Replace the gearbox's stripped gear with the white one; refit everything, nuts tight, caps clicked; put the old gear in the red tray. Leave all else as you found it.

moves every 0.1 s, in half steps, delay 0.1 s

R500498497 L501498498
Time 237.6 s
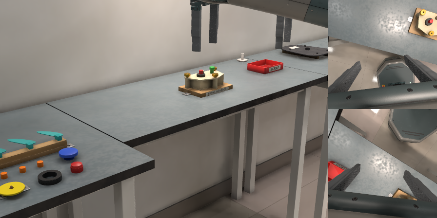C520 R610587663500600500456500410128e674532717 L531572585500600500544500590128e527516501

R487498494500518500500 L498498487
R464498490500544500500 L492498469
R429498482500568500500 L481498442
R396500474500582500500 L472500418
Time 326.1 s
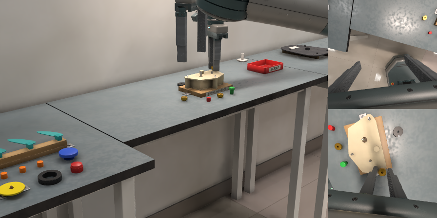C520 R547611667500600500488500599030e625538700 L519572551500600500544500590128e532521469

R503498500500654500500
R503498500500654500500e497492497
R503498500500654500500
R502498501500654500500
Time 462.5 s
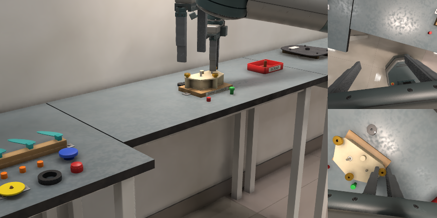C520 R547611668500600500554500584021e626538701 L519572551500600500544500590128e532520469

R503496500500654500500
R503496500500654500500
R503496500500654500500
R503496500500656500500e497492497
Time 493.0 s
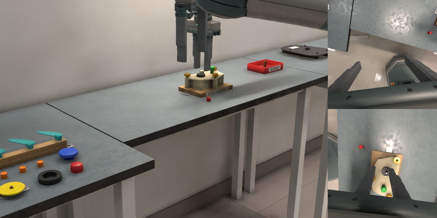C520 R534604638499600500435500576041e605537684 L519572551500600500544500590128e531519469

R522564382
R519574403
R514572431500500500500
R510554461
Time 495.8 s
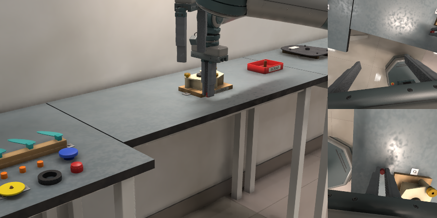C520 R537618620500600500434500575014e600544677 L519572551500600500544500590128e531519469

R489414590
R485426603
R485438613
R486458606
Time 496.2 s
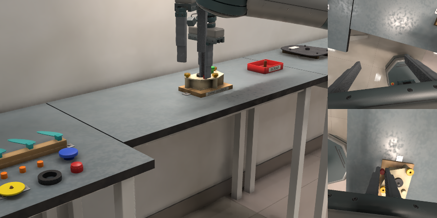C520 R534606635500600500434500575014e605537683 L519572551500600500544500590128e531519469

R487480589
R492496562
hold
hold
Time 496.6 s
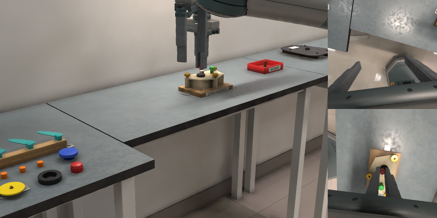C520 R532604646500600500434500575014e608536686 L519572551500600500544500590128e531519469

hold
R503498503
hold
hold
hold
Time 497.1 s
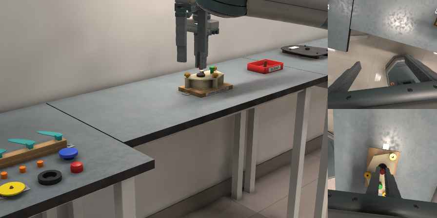C520 R532604647500600500434500575014e608536687 L519572551500600500544500590128e531519469

R503500500
R501504498
R501510498
R503514500
R503516500
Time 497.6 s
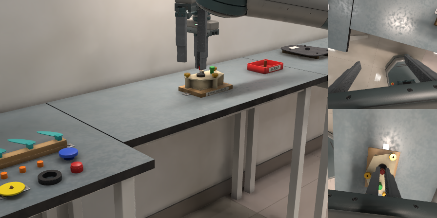C520 R532605647500600500434500575014e608537687 L519572551500600500544500590128e531519469

R503516500
R503512500
hold
hold
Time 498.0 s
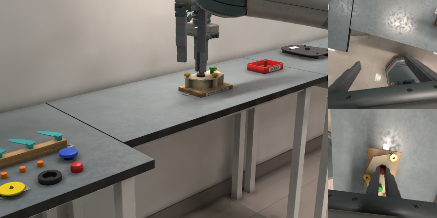C520 R532607647500600500434500575014e608539687 L519572551500600500544500590128e531519469

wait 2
R502500501
R502504501
R502514501
R503522500
R503526500
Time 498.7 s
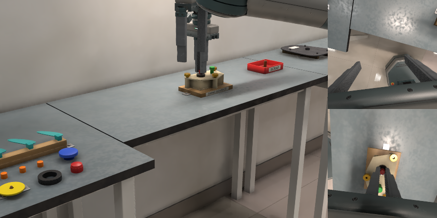C520 R532608647500600500434500575014e608539687 L519571551500600500544500590128e531519469

R503528500
hold
hold
R503516500
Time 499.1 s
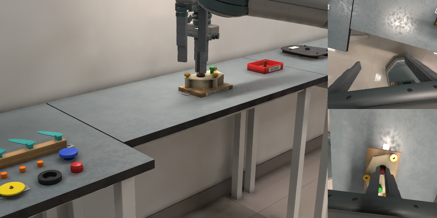C520 R533608647500600500434499575014e608539687 L519572551500600500544500590128e531519469

R503504500
R503498500
R503494500
R503492500
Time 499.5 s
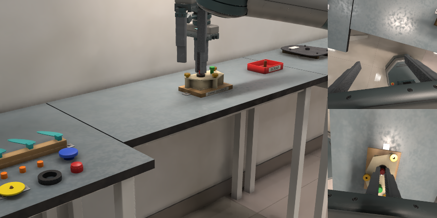C520 R533608647500600500434500575014e608539687 L519572551500600500544500590128e531519469

hold
hold
R501492498500502500540
R501492498500502500540
R503492500500500500540
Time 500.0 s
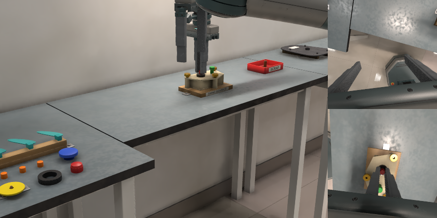C520 R532608647500600500435500576035e608539687 L519572551500600500544500590128e531519469

R503498500500500500520
R502500501
hold
R502496501
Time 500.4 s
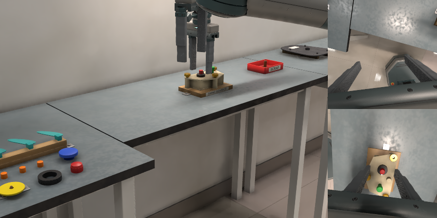C520 R532607647500600500435500576070e608539687 L519572551500600500544500590128e531519469

R503476500
R505450497
R517418483
R531394466
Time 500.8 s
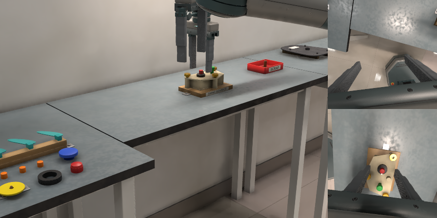C520 R533603646500600500435500576070e608535687 L519572551500600500544500590128e531519469

R544378451
R551374446e507428495
R546390452
R538412462
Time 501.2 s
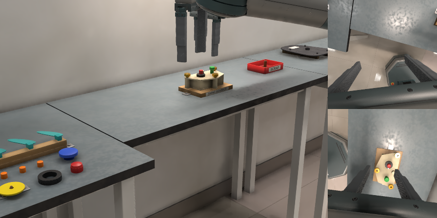C520 R539585639499600500435499576070e610525687 L519572551500600500544500590128e531519469

R524444475
hold
hold
hold
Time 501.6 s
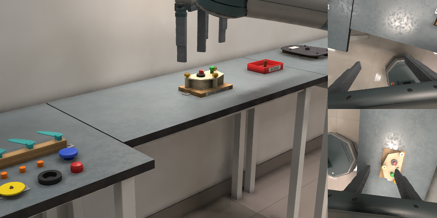C520 R542576635500600500435500576070e610521686 L519572551500600500544500590128e531519469

hold
hold
hold
hold
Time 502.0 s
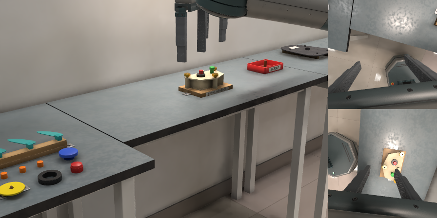C520 R542576635500600500435500576070e610521686 L519572551500600500544500590128e531519469

hold
hold
hold
hold
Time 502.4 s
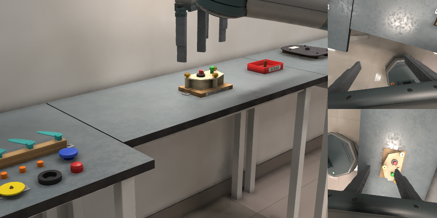C520 R542576635500600500435500576070e610521686 L519572551500600500544500590128e531519469

done
